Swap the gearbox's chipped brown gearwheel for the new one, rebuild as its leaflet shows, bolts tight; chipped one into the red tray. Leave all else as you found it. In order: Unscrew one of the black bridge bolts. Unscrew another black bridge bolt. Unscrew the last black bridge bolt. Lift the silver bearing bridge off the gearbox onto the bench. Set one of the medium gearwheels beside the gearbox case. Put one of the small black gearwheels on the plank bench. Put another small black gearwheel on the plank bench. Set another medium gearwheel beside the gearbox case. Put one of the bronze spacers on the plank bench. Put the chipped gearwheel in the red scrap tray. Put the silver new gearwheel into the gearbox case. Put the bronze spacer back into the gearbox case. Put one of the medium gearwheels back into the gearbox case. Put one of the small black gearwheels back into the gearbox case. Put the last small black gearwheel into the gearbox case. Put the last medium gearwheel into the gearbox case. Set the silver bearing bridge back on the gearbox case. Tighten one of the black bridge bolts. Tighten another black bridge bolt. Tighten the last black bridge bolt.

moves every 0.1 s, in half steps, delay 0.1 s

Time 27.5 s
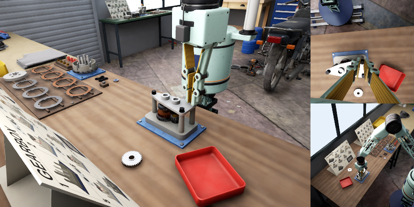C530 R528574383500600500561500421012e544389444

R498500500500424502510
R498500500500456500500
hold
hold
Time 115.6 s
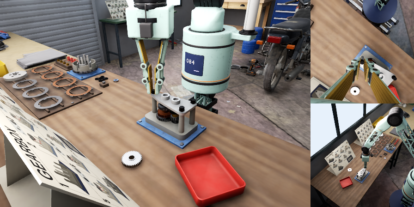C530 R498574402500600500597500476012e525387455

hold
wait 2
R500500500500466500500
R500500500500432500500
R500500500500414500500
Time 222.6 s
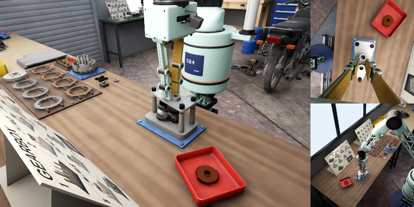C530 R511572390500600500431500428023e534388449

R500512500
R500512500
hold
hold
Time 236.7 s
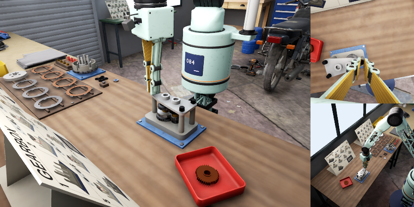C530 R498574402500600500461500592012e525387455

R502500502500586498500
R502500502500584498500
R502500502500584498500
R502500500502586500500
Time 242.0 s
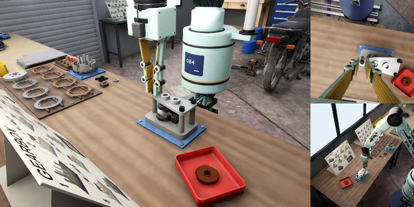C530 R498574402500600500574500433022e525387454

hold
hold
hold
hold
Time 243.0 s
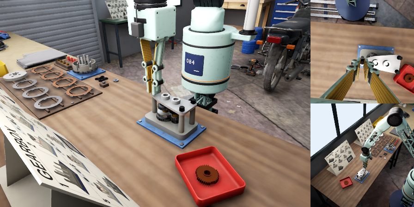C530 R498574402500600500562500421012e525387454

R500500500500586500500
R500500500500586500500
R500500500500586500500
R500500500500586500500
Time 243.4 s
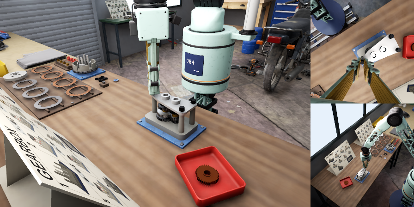C530 R498574402500600500504500400012e525387454

R500500500500586500500
R500500502500584500500
R500500502500584500500
R500500502500586500500
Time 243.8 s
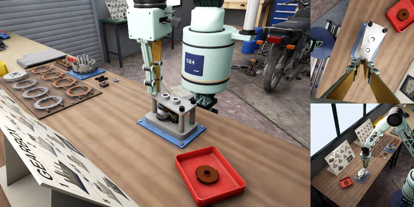C530 R498574402500600500446500416012e525387454

R500500502500586500500
R500500502500586500500
R500500502500586500500
R500500502500586500500
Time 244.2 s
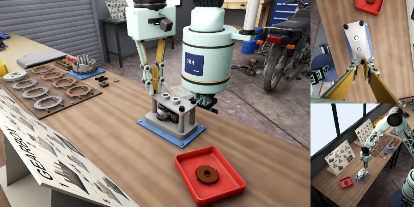C530 R498574402500600500407500463012e525387455

R500500502500584500500
R500500502500586500500
R500500502500586500500
R500500502500586500500
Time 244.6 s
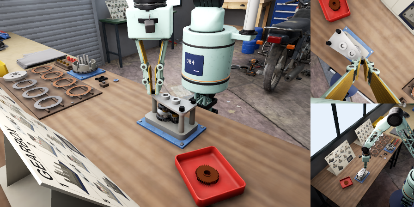C530 R498574402500600500403500524012e525387455

R500500502500586500500
R500500502502586500500
R502500502500584498500
R502500502500584498500
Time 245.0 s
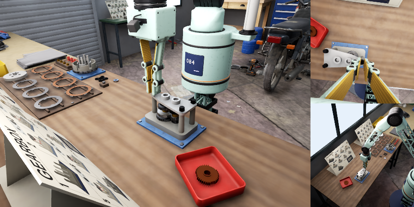C530 R498574402500600500435500576012e525387455

R502500502500586500500
R500500502502586500500
R502500502500584498500
R502500502500584498500
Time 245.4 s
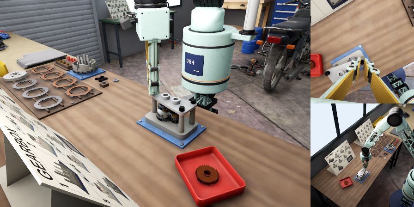C530 R498574402499600500491500600012e525387454

R502500502500586500500
R502500500502586500500
R502500500500584498500
R502500500500586498500
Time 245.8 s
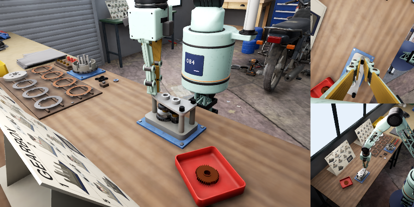C530 R498574402500600500551500586012e525387454

R502500500500586500500
R500500500500584500500
R502500500498574498510
R502500500500544500500
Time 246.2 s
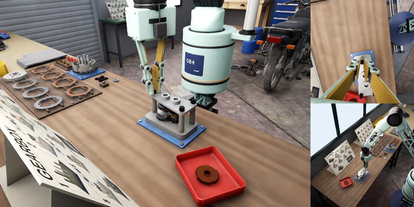C530 R498574402500600500591500541012e525387454

R500500500500516500500
hold
R500500500500488500500
R502500500500456500500
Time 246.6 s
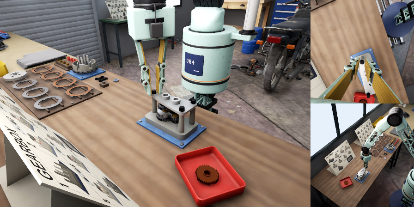C530 R498574402500600500596500529022e524387455

R500500500500428500500
R498500500500416500500
R500500500500414500500
R500500500500414500500
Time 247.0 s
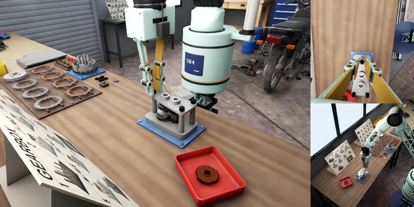C530 R498574402500600500570500571022e524387455

R500500500500414500500
R500500500500414500500
R500500500500414500500
R500500500500416500500
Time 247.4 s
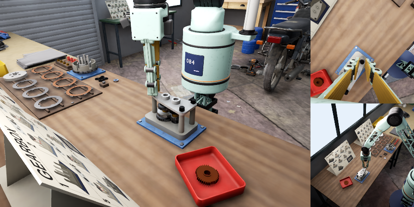C530 R498574402500600500515500599022e525387454

R500500500500416500500
R500500500500414500500
R500500500500414500500
R500500500500414500500
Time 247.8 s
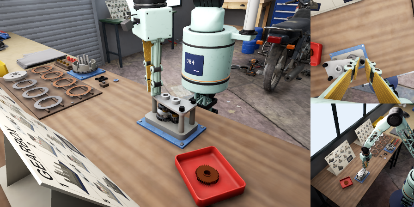C530 R498574402500600500455500589022e525387454

R500500500500414500500
R500500500500414500500
R500500500500416500500
R500500500500416500500
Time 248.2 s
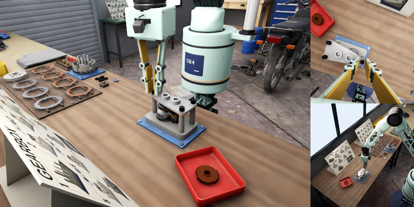C530 R498574402500600500411500546022e525387454

R500500500500414500500
R500500500500414500500
R500500500500414500500
R500500500500414500500
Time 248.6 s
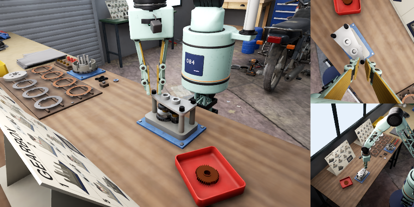C530 R498574402500600500401500486022e525387454

R500500500500416500500
R500500500500416500500
R500500500500414500500
R500500500500414500500
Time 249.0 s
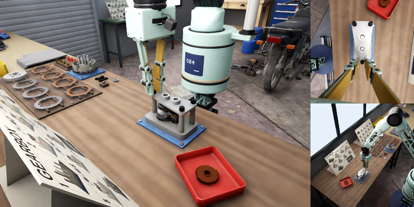C530 R498574402500600500427500432022e525387454

R500500500500414500500
R500500500500414500500
R500500500500414500500
R500500500500416500500
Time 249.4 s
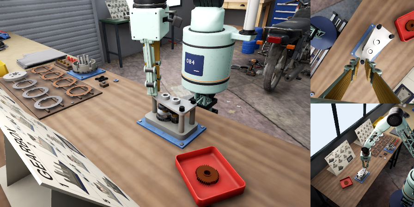C530 R498574402500600500481500402022e525387454

R500500502500416500500
R500500502500414498500
R500500500500414498500
R500500498500414500500
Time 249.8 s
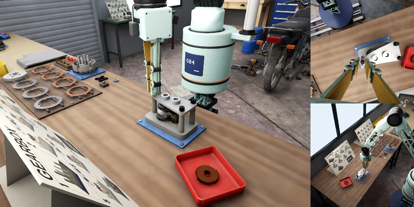C530 R498574402500600500541500409022e525387454

R500500500500430500500
R500500500500462500500
hold
hold
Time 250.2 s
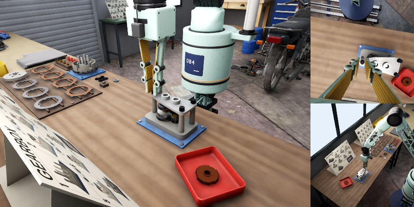C530 R498574402500600500574500433022e525387454

R500500500500502500478
hold
hold
hold
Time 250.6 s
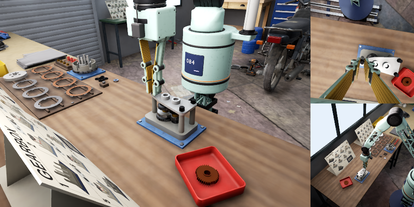C530 R498574402500600500573500432013e525387454

hold
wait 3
R500500500500534500500
R500500500500568500500
R500500500500586500500
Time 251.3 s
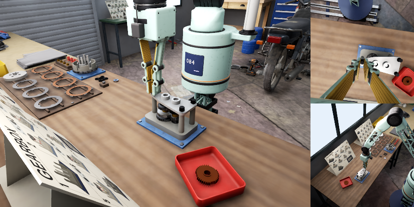C530 R498574402500600500568500426012e525387454

R500500500500586500500
R500500500500586500500
R500500500500586500500
R500500500500586500500
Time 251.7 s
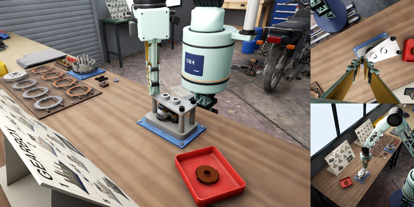C530 R498574402500600500512500401012e525387454

R500500500500586500500
R500500502500584500500
R500500502500584500500
R500500502500586500500
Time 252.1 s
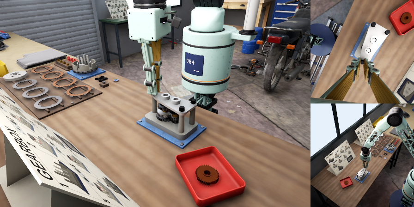C530 R498574402500600500452500412012e525387454

R500500500500586500500
R500500500500586500500
R500500502500586500500
R500500502500586500500
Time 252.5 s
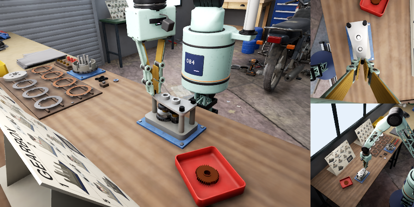C530 R498574402500600500410500456012e525387454

R500500502500584500500
R500500502502584500500
R500500502502586500500
R500500502500586500500
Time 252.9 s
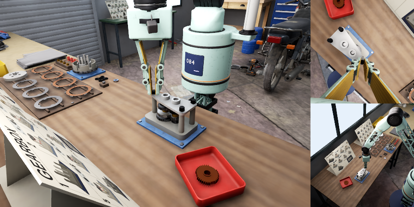C530 R498574402500600500401500516012e525387454

R500500502500586500500
R500500502500586500500
R500500502500586498500
R500500502500584498500
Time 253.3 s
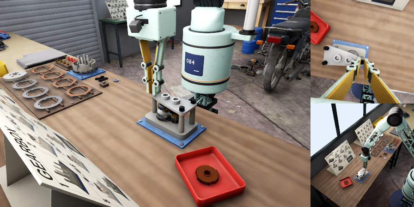C530 R498574402500600500430500571012e525387454

R500500502500584500500
R500500500502586500500
R500500500502586500500
R500500500500586498500
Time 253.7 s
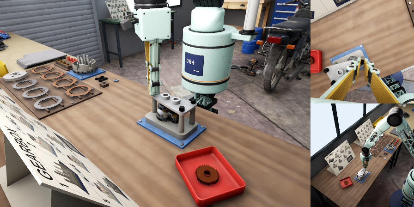C530 R498574402499600500484500599012e525387454

R500500502500586500500
R500500502500584500500
R500500500500584500500
R500500500500586500500
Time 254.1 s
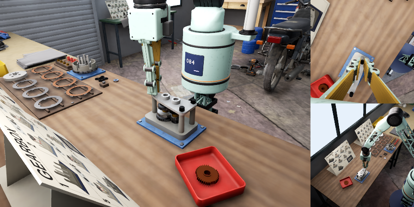C530 R498574402500600500544500590012e524387454

R500500500500586500500
R500500500500586500500
R500500500500574500510
R500500500500544500500
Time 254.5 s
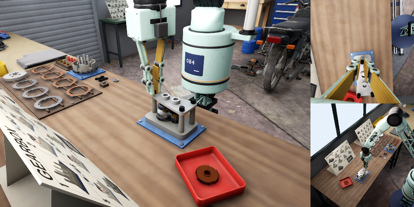C530 R498574402500600500588500547012e525387454

hold
hold
R500500500500488500500
R500500500500458500500
